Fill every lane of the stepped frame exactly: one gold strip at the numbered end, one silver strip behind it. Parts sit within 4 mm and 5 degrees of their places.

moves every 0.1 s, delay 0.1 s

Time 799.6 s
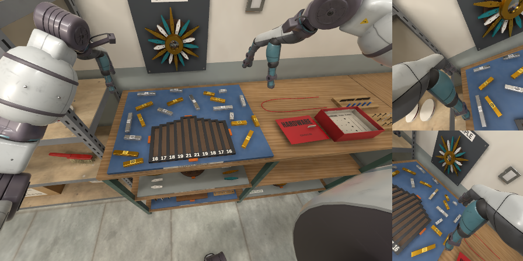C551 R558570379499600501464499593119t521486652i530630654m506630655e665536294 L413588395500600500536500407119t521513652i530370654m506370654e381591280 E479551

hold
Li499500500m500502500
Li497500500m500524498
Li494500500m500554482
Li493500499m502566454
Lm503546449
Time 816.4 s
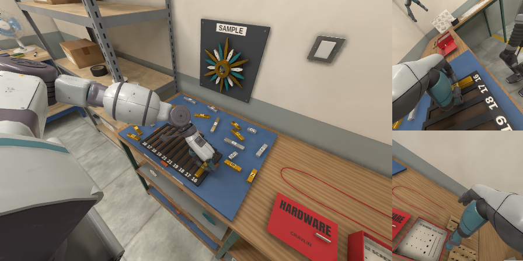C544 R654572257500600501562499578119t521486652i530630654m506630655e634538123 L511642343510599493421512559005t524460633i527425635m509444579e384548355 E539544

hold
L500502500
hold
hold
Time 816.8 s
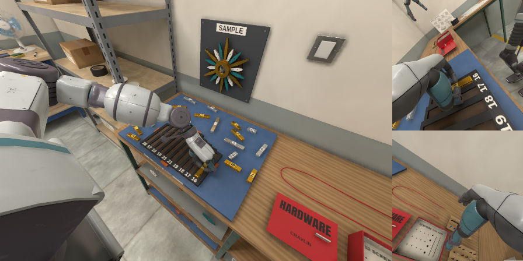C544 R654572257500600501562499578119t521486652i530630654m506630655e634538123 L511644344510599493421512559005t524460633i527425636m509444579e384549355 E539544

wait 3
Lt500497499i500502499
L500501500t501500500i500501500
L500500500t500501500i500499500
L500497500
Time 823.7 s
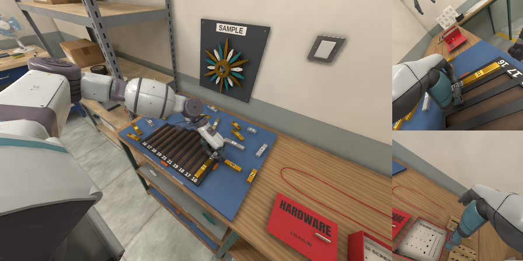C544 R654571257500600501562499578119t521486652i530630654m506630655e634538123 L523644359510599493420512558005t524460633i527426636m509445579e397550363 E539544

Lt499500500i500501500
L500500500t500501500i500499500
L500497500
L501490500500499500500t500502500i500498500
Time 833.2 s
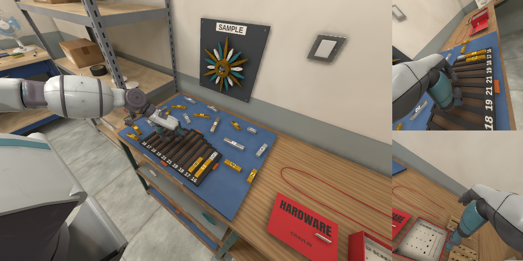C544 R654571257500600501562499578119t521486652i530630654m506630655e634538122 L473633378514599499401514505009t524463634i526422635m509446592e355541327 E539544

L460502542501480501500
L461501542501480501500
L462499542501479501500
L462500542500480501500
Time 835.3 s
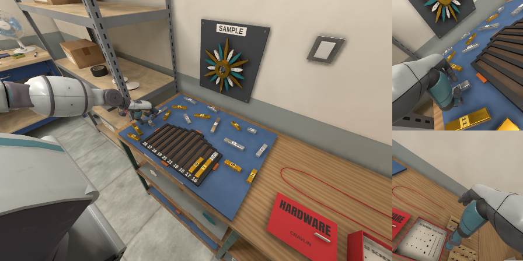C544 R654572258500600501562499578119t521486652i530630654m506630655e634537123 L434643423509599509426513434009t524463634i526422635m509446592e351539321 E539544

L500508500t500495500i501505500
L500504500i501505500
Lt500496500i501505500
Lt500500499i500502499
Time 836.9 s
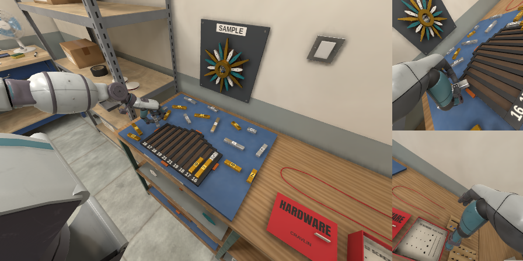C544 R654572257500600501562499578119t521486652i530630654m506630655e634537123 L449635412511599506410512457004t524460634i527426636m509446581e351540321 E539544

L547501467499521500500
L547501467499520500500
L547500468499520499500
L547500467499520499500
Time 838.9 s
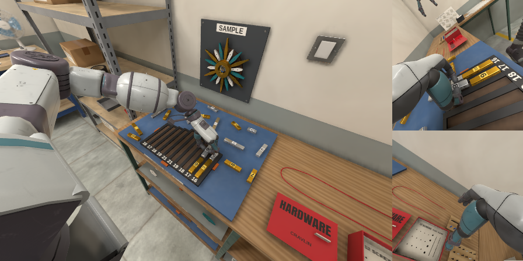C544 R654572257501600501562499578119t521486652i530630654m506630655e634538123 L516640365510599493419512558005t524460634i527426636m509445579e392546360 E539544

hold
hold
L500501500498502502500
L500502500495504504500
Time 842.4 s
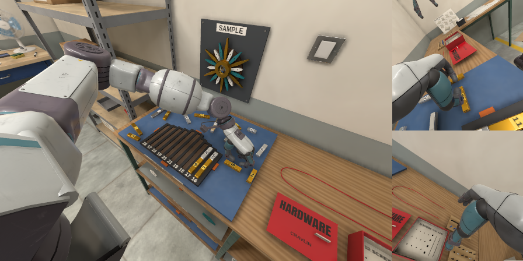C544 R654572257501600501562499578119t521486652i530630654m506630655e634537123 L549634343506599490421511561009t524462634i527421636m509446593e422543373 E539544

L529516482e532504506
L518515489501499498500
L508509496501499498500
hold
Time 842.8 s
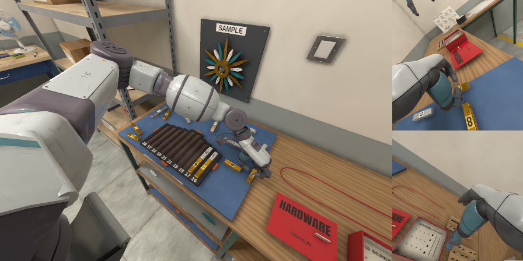C544 R654572257500600501562499578119t521486652i530630654m506630655e634537123 L561640335508599492421511561009t524462634i527421636m509446593e436544376 E539544

hold
hold
hold
hold
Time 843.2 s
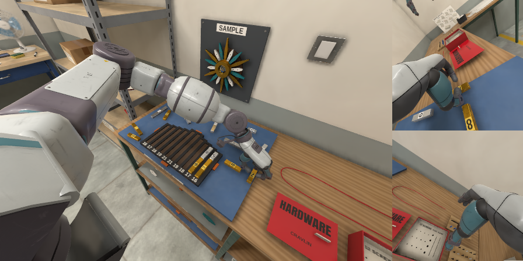C544 R654571257501600501562499578119t521486652i530630654m506630655e634538123 L562640335510599493421512561009t524462634i527421636m509446593e437545376 E539544

hold
L500506499
L500512499
L500515499
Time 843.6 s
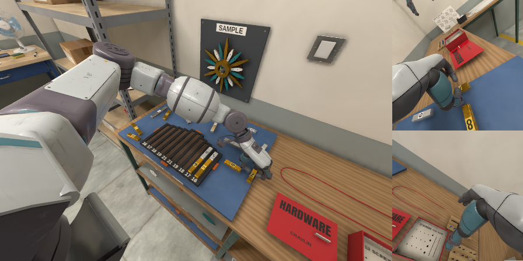C544 R654572257500600501562499578119t521486652i530630654m506630655e634538123 L562641335510599493421512561009t524462634i527421636m509446593e437545376 E539544

L500511500t500498500i500502500
L500507500t500495500i500506500
hold
L499503500t500502500i501506500
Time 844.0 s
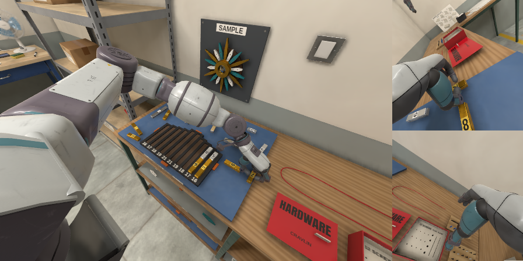C544 R654572257500600501562499578119t521486652i530630654m506630655e634538122 L562645335510599493421512561005t524460634i526423636m509446593e438548376 E539544

Lt500500499i500502498
Lt501498498i501504497m500500498
Lt501494498i501505497m500501496
Lt501495498
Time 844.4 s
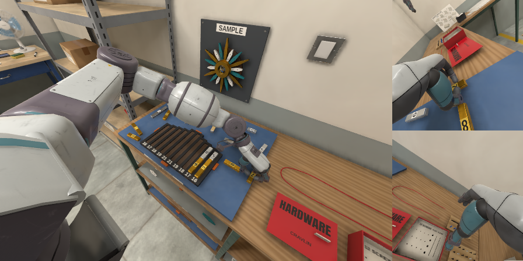C544 R654572257500600501562499578119t521486652i530630654m506630655e634538123 L562646334510599493421512561004t524460633i527425636m509446592e438548376 E539544

L499499501m500500496
L499491501m500500496
L496482502m500500496e492488500
L486476503m500500496e481485498
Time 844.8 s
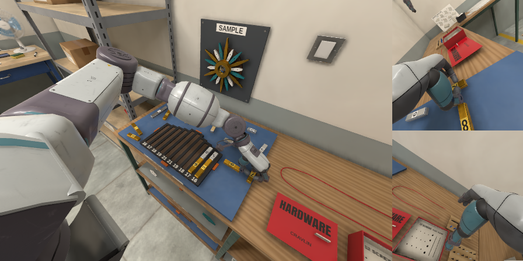C544 R654572257500600501562499578119t521486652i530630654m506630655e634538122 L562645335509599493421512561004t524460633i527425636m509446587e437548376 E539544

L473476505e468487495
L460480509m500500496e454491491
L453486511e447495487
L449493512499499500500e445499483
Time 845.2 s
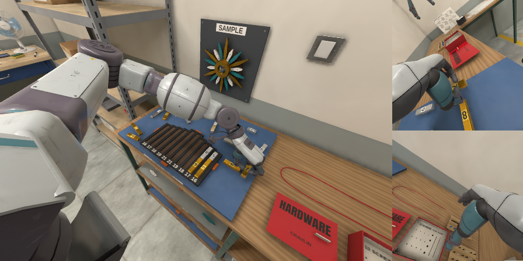C544 R654572257500600501562499578119t521486652i530630654m506630655e634538123 L552636337510599493421512561004t524460633i527425636m509446582e425542374 E539544

L449498512m500499498e447500481
L449501512500499501500
L449501511
L449500512
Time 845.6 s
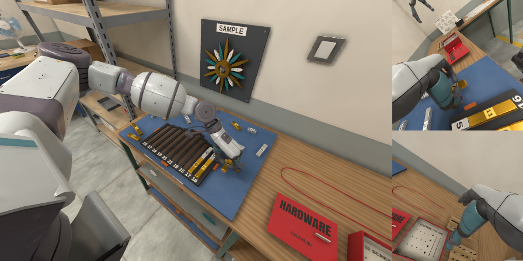C544 R654572257500600501562499578119t521486652i530630654m506630655e634538122 L532634342510599493421512560004t524460633i527425636m509445579e404543366 E539544

L449500512
L449500513499499501500
L450502512499499501500
L454506511
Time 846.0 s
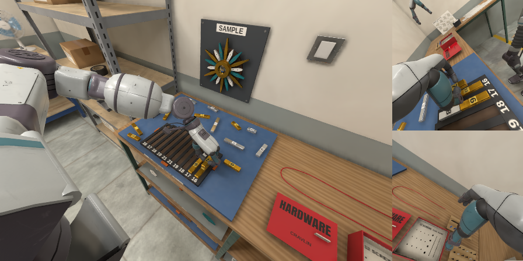C544 R654572257500600501562499578119t521486652i530630654m506630655e634538123 L512634346510599493420512559004t524460633i527425636m509445579e384543355 E539544

L460510509
L471514507500499501500
L483513505
L493509502
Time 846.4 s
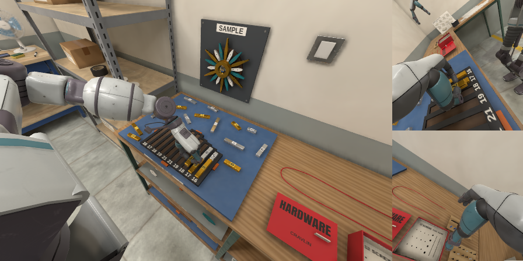C544 R654572257500600501562499578119t521486652i530630654m506630655e634538123 L495638350510599493420513558004t524460633i527425636m509445579e372543345 E539544

hold
hold
hold
L500500500
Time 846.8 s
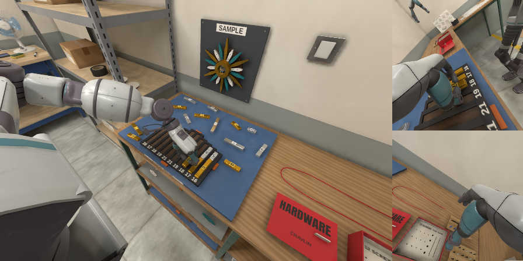C544 R654572257500600501562499578119t521486652i530630654m506630655e634537123 L493640351510599493419512558004t524460633i527425636m509445579e371544345 E539544

hold
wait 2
L500503500500502500500
L500507500500503500500
L500508500
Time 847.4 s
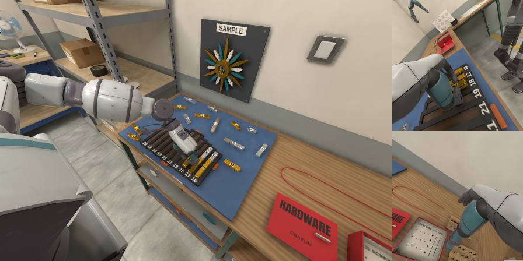C544 R654572257500600501562499578119t521486652i530630654m506630655e634537123 L493641351510599493420512559004t524460633i527425636m509445579e371544345 E539544

L500507500
L500505500
L500504500
L500502500
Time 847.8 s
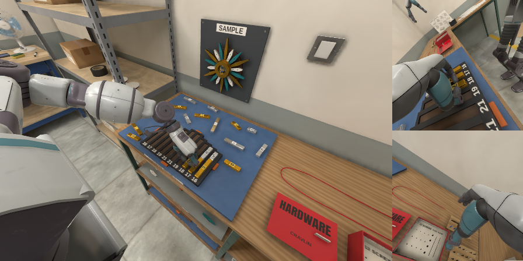C544 R654572257500600501562499578119t521486652i530630654m506630655e634537123 L493643351509599493421512560004t524460633i527425636m509445579e373544346 E539544

L500501500
hold
hold
hold
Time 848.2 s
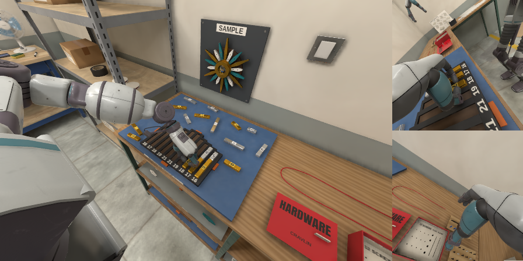C544 R654572257500600501562499578119t521486652i530630654m506630655e634537123 L493644351509599493421512560004t524460633i527425636m509445579e373545346 E539544

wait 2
L500501500t500497499i500503499m500499500
Lt500499500i500501500m500500501
L500499500t500501500i500499500m500501500
L500497500m500501500
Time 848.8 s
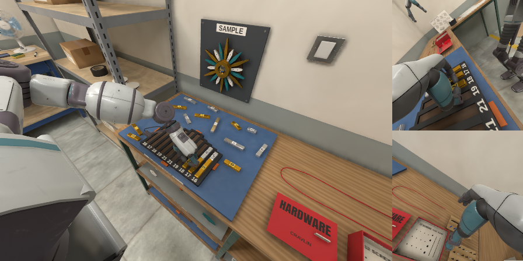C544 R654572257500600501562499578119t521486652i530630654m506630655e634537123 L493644351510599493421512560005t524460633i527425636m509445579e373545347 E539544

L501489500500502500500t500502500i500498500
L502482501500504500500t500502500i499496500m500500505
L508478504500509500500m500500507e509493509
L515479508500515500500m500501509
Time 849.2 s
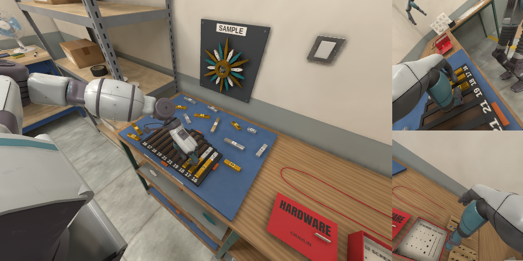C544 R654572257500600501562499578119t521486652i530630654m506630655e634537123 L494639351509599493423512563008t524462633i526422636m509446582e373544346 E539544

L523486513500520500500m500500508
L528495515500521501500m500499506
L530501516500521501500i500501499
L530500516500521501500
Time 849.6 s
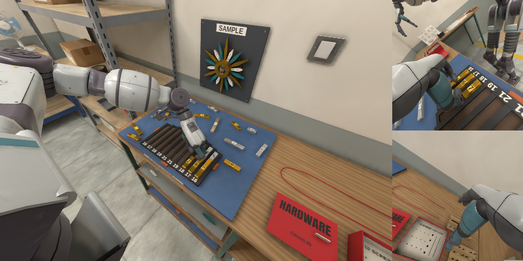C544 R654572257501600501562499578119t521486652i530630654m506630655e634537123 L503634356507599491442512581009t524463633i526421636m509446592e385542356 E539544

L530500515500521500500
L530499515500521500500m500500501e555500526
L530500515500521501500e556499523
L530500516501521501500e556499520
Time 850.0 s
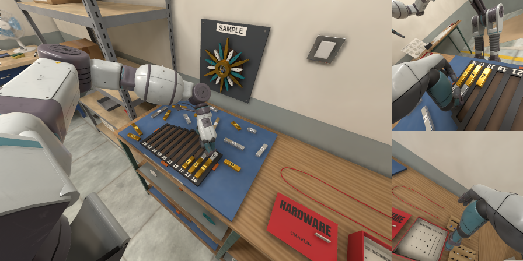C544 R654572257501600501562499578119t521486652i530630654m506630655e634537123 L515634362505599488469512594009t524463633i526421635m509445593e406543367 E539544

L530500516501521500500e556501517
L530501516501521500500e555502514
L530500515501521500500e556502511
L530500515501521501500e556501508
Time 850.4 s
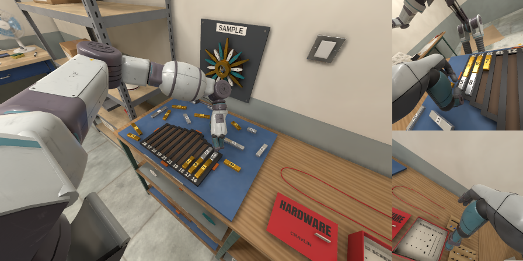C544 R654572257501600501562499578119t521486652i530630654m506630655e634537123 L526634368501599488497512599009t524463633i526421635m509445593e428544374 E539544

L530500515501521501500e556501506
L530501515501521501500e554502503
L530500516501521500500e554502501
L529500516501521500500e553501498
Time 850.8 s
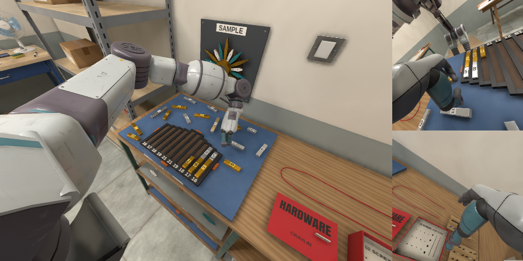C544 R654572257501600501563499578119t521486652i530630654m506630655e634537123 L538634374497599488526512596009t524463633i526421635m509445593e450545377 E539544

L526507514501521501500e552504496
L523513512501520501500e548507494
L517517509501517500500e537508494
L511515506502512500500
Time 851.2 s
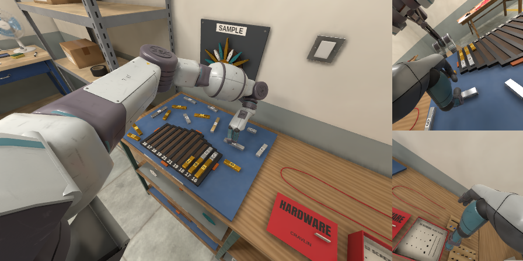C544 R654572257501600501562499578119t521486652i530630654m506630655e634537123 L548637380494599489552513584009t524463633i526421635m509445593e471547376 E539544

L504510503502507500500
hold
hold
L500500500
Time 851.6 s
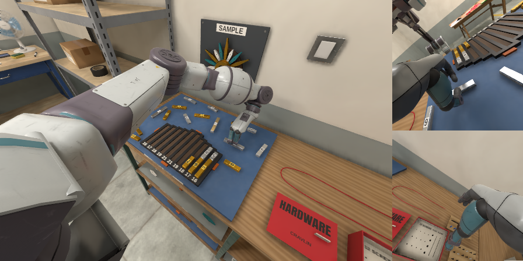C544 R654572257500600501562499578119t521486652i530630654m506630655e634537123 L550641381493599491559512580009t524463633i526421635m509445593e478549374 E539544

hold
hold
hold
L500506501
L500511502
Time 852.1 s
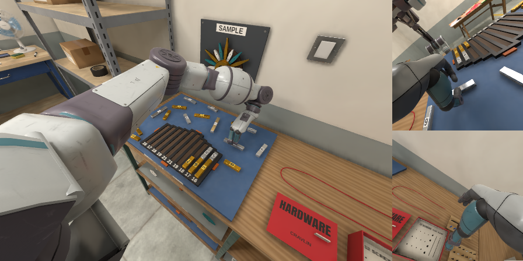C544 R654572257500600501562499578119t521486652i530630654m506630655e634537123 L550641381493599491559511580009t524463633i526421635m509445593e477548374 E539544

L500514502
L501511501t500498500i500501500
L500507501t500495500i500505500
L500504500
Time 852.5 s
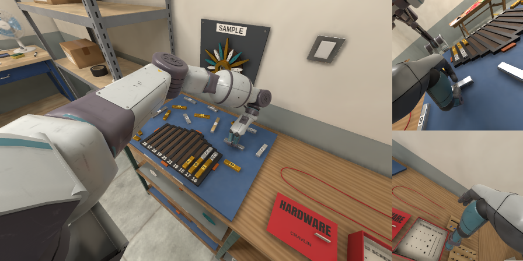C544 R654572257500600501562499578119t521486652i530630654m506630655e634537122 L551646381493599491559512580008t524462633i526422635m509445593e479551374 E539544

Lt500496500i500499500
Lt500501499i500501499
Lt501499498i501503498m500500498
Lt501498498i501506498m500501496
Lt501496498
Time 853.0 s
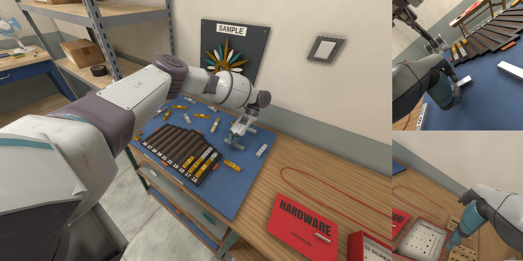C544 R654572257500600501562499578119t521486652i530630654m506630655e634537123 L551646382493599491559511580004t524460633i527424635m509445592e479552374 E539544

L499496500i501505498m500500496
L499487500500498500500t500495498m500500496e496491502
L497479499500494500500i501505498m500500496e489487504
L493475498500488500500m500500496e479486505
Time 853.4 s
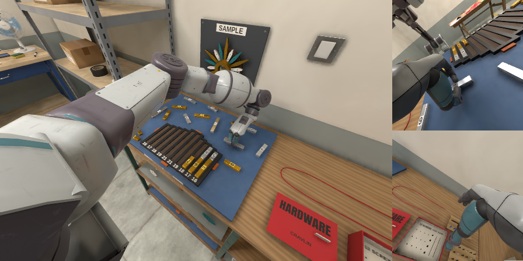C544 R654572257500600501562499578119t521486652i530630654m506630655e634537122 L550644381493599491559512580004t524460633i527425635m509446587e478551374 E539544

L487478496499484500500e469490506
L482482497499481500500m500500496e462491506
L480489496499481500500
L480494495499480500500m500499497
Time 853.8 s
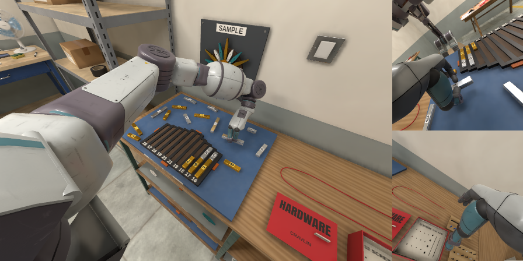C544 R654572257500600501562499578119t521486652i530630654m506630655e634538123 L546636380495599490542511590004t524460633i527425635m509446583e467546376 E539544

L480498494499480499500
L479501494500480500500e457499500
L479500495500480500500e458497499
L480500495499480500500m500499499e458497497
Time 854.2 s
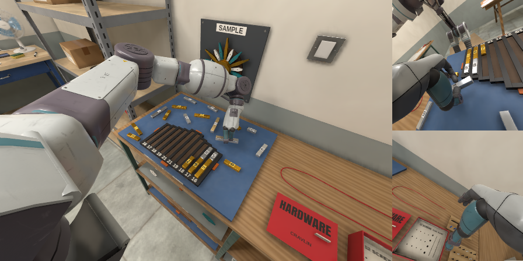C544 R654572257500600501562499578119t521486652i530630654m506630655e634538122 L538634378498599489515511598005t524460633i527425635m509445580e450545377 E539544

L479501495499480499500e457500496
L479500494499481499500e456499494
L479500494500481499500e455499492
L479500494499480499500e457499491
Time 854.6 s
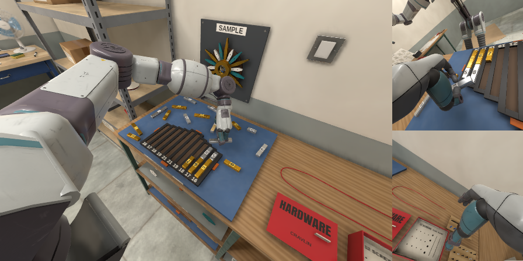C544 R654572257500600501562499578119t521486652i530630654m506630655e634538122 L530634376501599489488511599005t524460633i527425635m509444579e434544375 E539544

L480500495499480499500
L479500495499480500500
L480500494500481500500
L480500494500481500500
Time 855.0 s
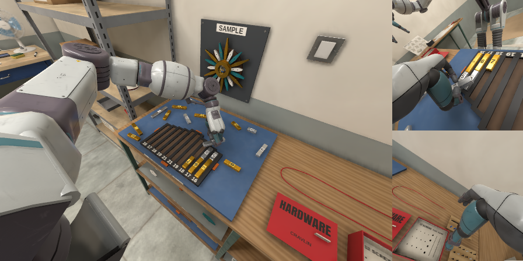C544 R654572257500600501562499578119t521486652i530630654m506630655e634538123 L522634374504599489462512592005t524460633i527425635m509444579e417544371 E539544

L480500494500480499500
L479500495500480499500
L480502494500480499500e462497481
L482507495500481499500e467497482
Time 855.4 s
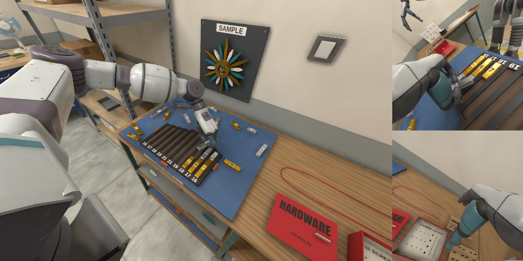C544 R654572257500600501562499578119t521486652i530630654m506630655e634538123 L514634371507599491438511578005t524460633i527425635m509444579e400544365 E539544

L486511496500483500500
L490514497500486500500
L495512498500491500500
hold
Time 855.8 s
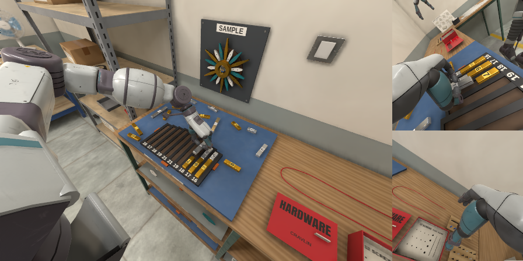C544 R654572257500600501562499578119t521486652i530630654m506630655e634538123 L509638370509599493421511561005t524460633i527425635m509444579e389543359 E539544

hold
hold
hold
hold
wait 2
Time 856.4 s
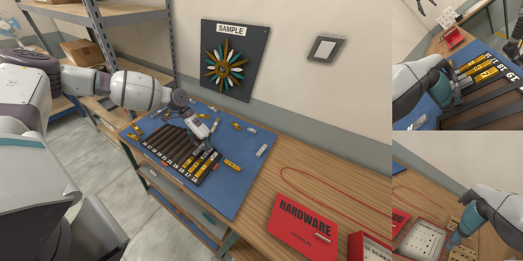C544 R654572257500600501562499578119t521486652i530630654m506630655e634537123 L508640369509599494419511558005t524460633i527425635m509444579e388544358 E539544

L499504499
L498507497500499500500
L498508496
L498505497
L498505498499500498500
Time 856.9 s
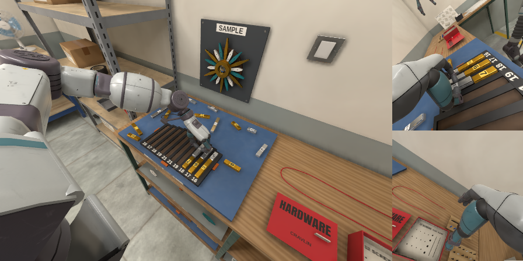C544 R654572257500600501562499578119t521486652i530630654m506630655e634537123 L507642368509599494419511557005t524460633i527425635m509444579e387544357 E539544

L498505500498500497500
L499505501
L500502501499500499500
hold
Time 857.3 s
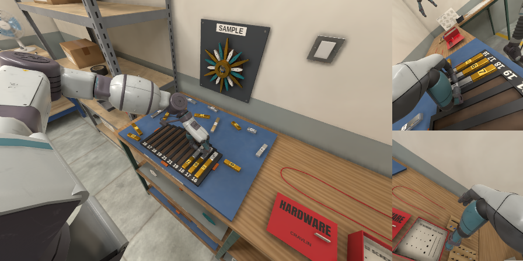C544 R654572257500600501562499578119t521486652i530630654m506630655e634538123 L507644368512599492419515557005t524460633i527425635m509444579e387545357 E539544

Lt502495499i501506498
hold
hold
hold
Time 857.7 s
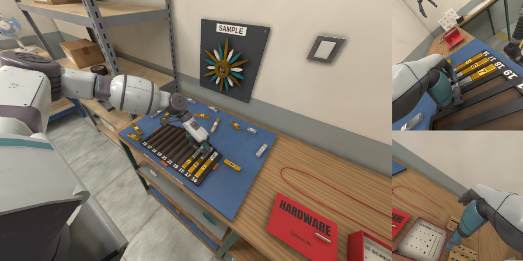C544 R654572257500600501562499578119t521486652i530630654m506630655e634537123 L507644368512599492419515557005t524460633i527425636m509444579e387545357 E539544

L500501499t501496499i500504498
L500502499t500499499i500501499
L500500500t500501500i500499500
L500497500
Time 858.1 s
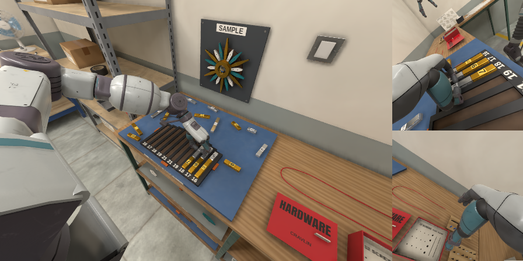C544 R654572257500600501562499578119t521486652i530630654m506630655e634537123 L507644368512599492419515557005t524460633i527425635m509444579e387545357 E539544

L500489501500499500500t500502500i500499500
L500482502500497500500t500503500i500497500m500501503
L500478507500491500500t500501500i499497500m500501507
L500479513500485500500m500500507
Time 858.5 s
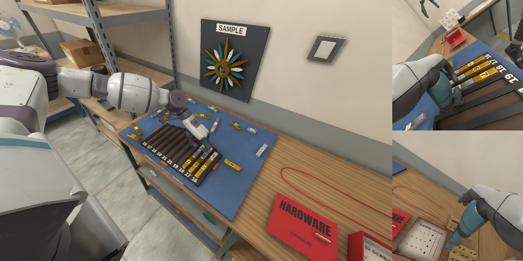C544 R654572257500600501562499578119t521486652i530630654m506630655e634537122 L507639369512599492418515555008t524462633i527423636m509445581e385545356 E539544

L501486520500481500500m500500508
L502495524500480500500m500500507
L502500527500479500500m500501505e494496496
L502500528500479500500m500501503
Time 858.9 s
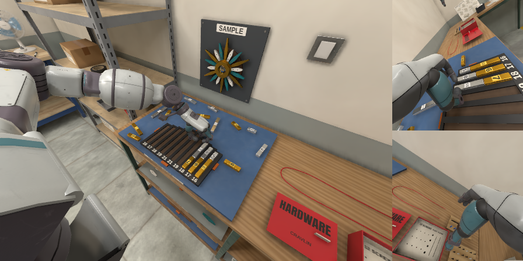C544 R654572257500600501562499578119t521486652i530630654m506630655e634538123 L508635377513599495406514532008t524462633i526421636m509445591e381543353 E539544

L502499528501479500500
L502499527501479500500
L502500526501479500500
L502500527501479500500
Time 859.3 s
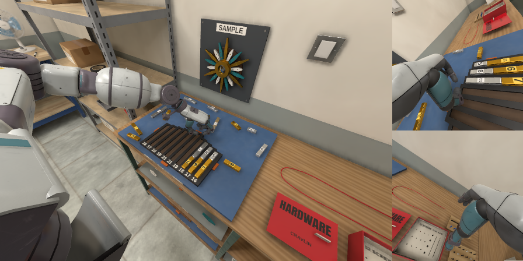C544 R654571257500600501562499578119t521486652i530630654m506630655e634538123 L508634388514599499401514503008t524462633i526421636m509446593e379542352 E539544

L502500527501479500500
L502500528501479500500
L502501527501480500500e505494504
L502500527501480500500e507495505
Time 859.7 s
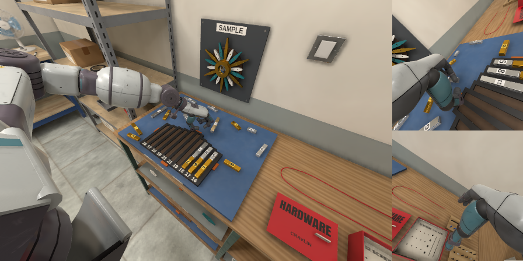C544 R654571257500600501562499578119t521486652i530630654m506630655e634538122 L509634399513599503404514475008t524462633i526421636m509446593e380541352 E539544

L503500528501479500500
L502501528500479501500
L502501528500479501500
L502499528501479501500
